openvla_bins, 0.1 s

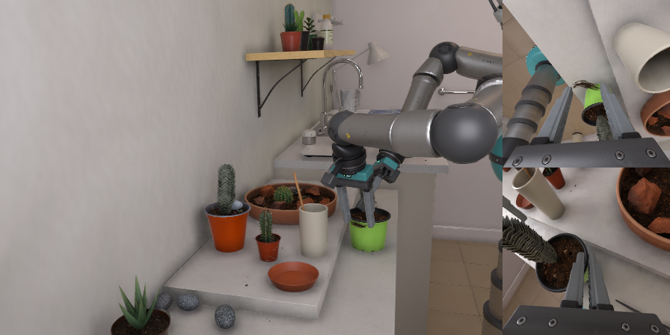R 288 99 1182, -55 81 -19, -11 16 98, 6. L 241 116 1010, 23 86 46, -79 -12 61, 46. Camera 452, -4 -97 -24

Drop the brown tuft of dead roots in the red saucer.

128 128 128 128 128 128 17 119 134 115 126 117 126 141
